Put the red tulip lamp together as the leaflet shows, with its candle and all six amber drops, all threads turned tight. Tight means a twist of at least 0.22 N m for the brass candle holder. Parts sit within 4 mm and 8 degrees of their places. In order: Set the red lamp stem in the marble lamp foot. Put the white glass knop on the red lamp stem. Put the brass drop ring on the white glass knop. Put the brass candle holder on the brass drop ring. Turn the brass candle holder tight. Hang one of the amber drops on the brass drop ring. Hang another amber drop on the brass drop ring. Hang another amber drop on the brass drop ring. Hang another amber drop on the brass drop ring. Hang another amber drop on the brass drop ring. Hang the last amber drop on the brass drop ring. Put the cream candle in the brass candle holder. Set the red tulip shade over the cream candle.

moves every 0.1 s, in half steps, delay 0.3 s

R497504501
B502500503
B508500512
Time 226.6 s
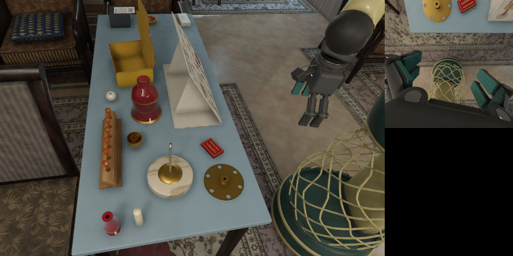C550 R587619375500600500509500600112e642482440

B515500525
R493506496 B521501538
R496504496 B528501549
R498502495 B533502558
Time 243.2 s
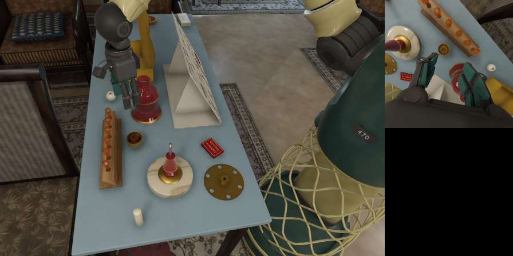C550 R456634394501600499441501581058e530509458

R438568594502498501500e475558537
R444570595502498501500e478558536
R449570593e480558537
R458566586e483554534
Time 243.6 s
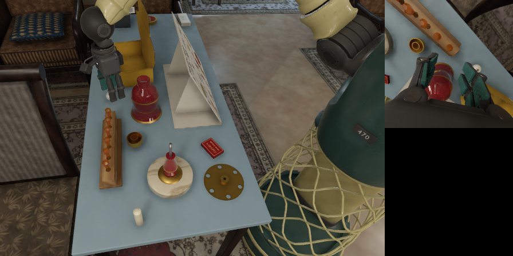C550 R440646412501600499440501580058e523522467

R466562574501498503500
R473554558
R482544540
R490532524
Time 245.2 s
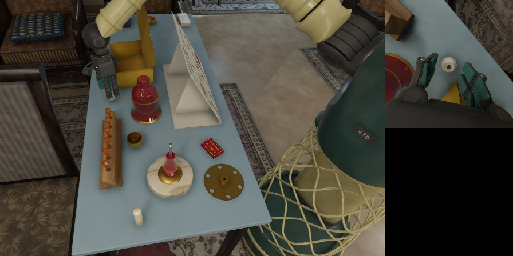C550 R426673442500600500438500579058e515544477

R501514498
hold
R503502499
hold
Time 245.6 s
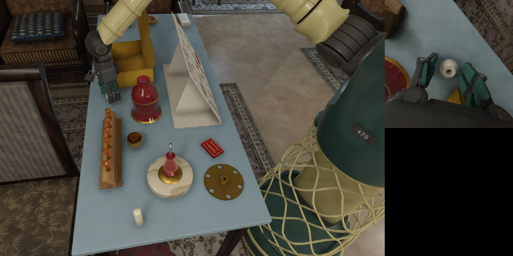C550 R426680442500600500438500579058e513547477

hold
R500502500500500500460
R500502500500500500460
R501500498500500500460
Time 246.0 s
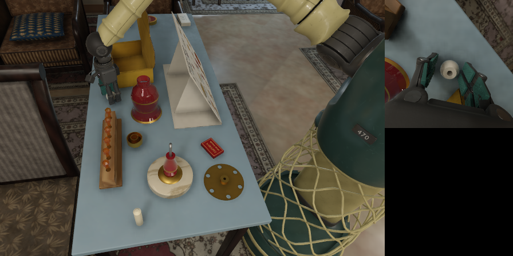C550 R427680442500600500438500579058e513548476

R501500498500500500464
R501496498
R501480498
R502462496
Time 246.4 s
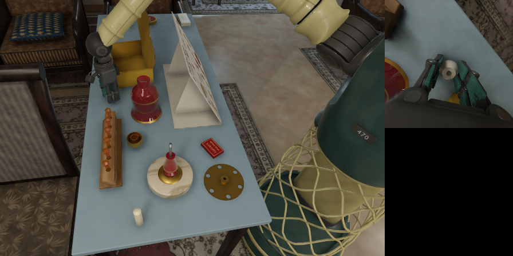C550 R426681442500600500438500579036e513548477

R507444486
R513432469e521452497
R522424442e520444486
R532422422e520440477
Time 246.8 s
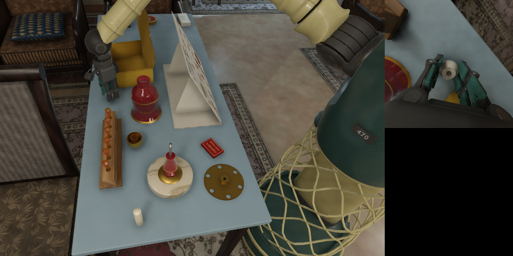C550 R426677442500600499438500579036e514546477

R540424410503502499500e520440468
R545428404500504500500
R550432402
R552434403498502499500
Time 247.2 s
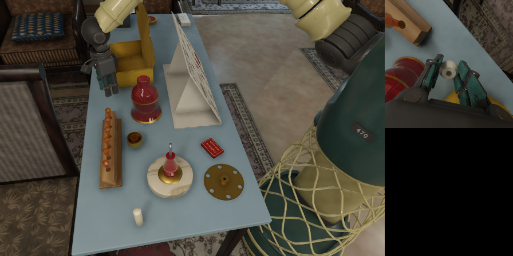C550 R430662432500600499438500579036e518534474

R557440408e523448467
R561448412499502497500e527450469
R569456418499504497500e530448466
R576458413e532448462
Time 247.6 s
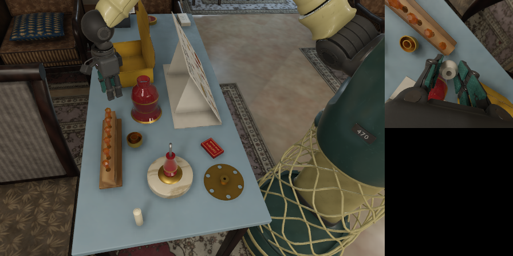C550 R441646411499600500440499580036e523520464

R583462409e533448460
R585468410498502499500e533452456
R584474412e530454452
R582480411498502499500e527460449
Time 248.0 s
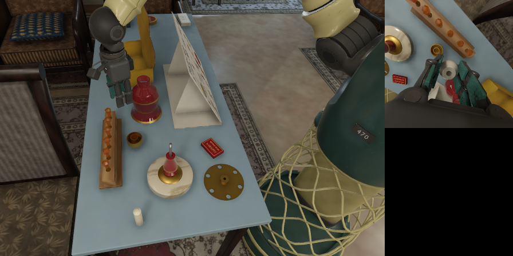C550 R455636393500600500441500581036e529509456

R580484410e525466445
R576490413499502497500e522472446
R564494425e518478451
R551502438498502499500e512484457
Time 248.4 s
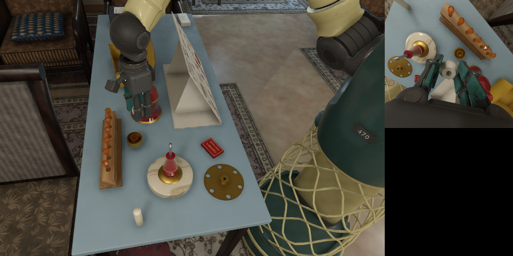C550 R472629373499600500442500582036e535499444

R537510456e506492470
R523514471
R512510484
hold
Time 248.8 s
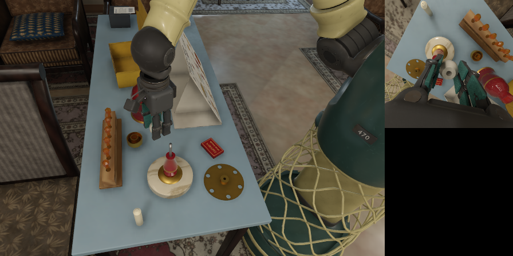C550 R486628357500600500444500583036e539494432

hold
hold
R503504499
R507504499
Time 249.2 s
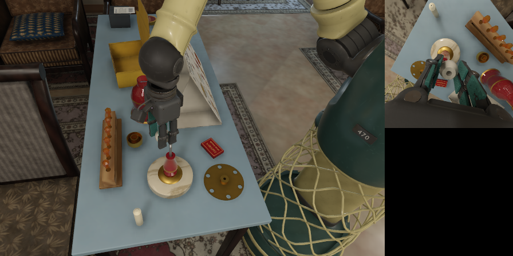C550 R490629353500600499444501583036e539494429

R509504500
R511504501
R512504499
R512504499
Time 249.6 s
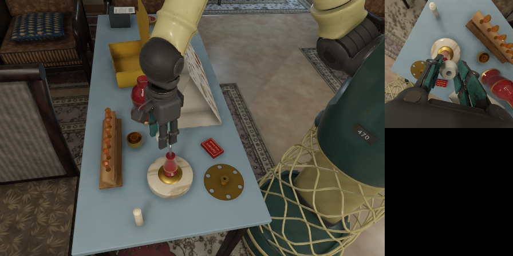C550 R490630353500600499444501583036e539494428

R510504498
R512504499
R512506499
R509508500
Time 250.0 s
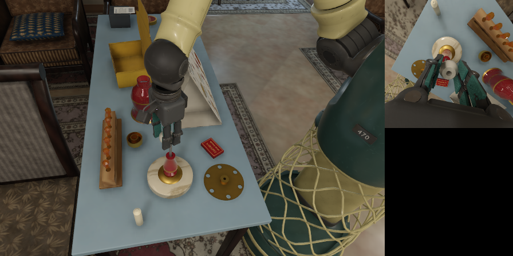C550 R492631353500600499444501583036e540493428

R504510500
R503512499
R503512499
R501512498
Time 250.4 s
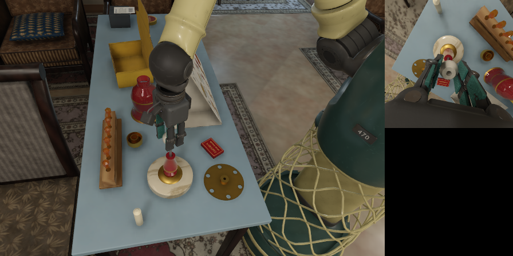C550 R495632353500600499444501583036e540492427

R500512500
R500512500
R500512500
R500512500
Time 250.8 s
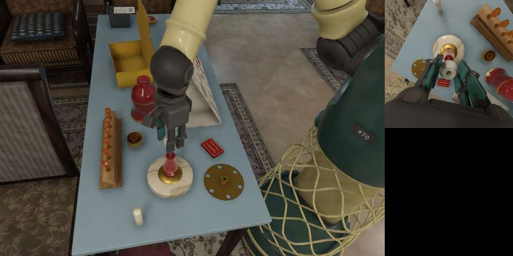C550 R495634353500600499444501583036e540493426

R503512499
R503512499
R500510500
hold
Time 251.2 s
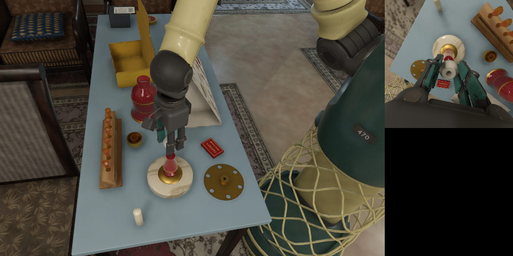C550 R495636353500600499444501583036e539494424

hold
hold
R503516499e493506501
R501530498
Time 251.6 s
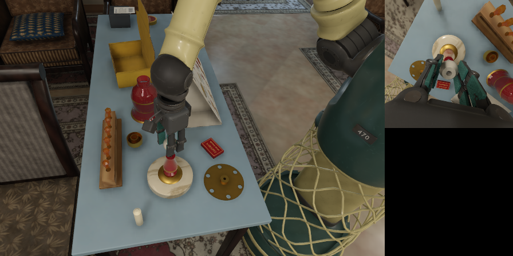C550 R495638353500600499444501583036e538494423

R500538500
R500534500
R502526501
R502520501
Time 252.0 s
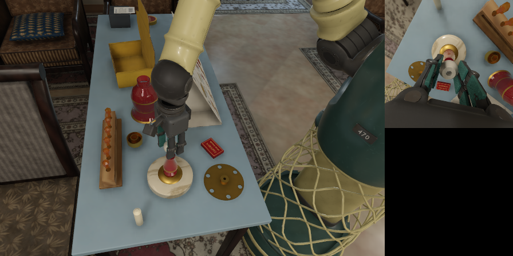C550 R495642353500600499444501583036e536496422

R500516500
R500512500
R502508501
R502506501
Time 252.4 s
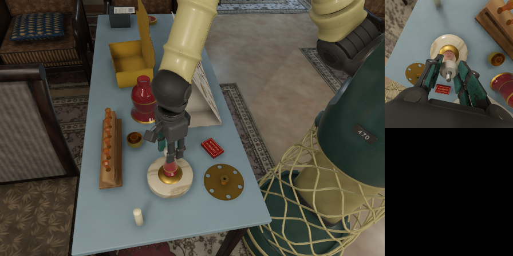C550 R495647353500600499444501583036e534498419

hold
hold
R500502500
hold
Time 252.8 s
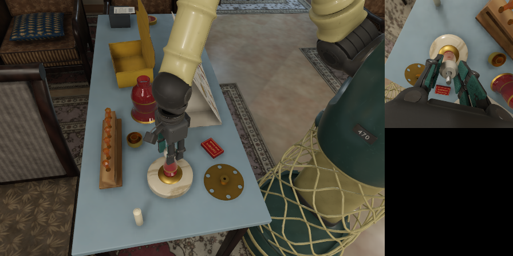C550 R495648353500600499444500583036e533498418

hold
hold
R500502500500500500514
R500504500
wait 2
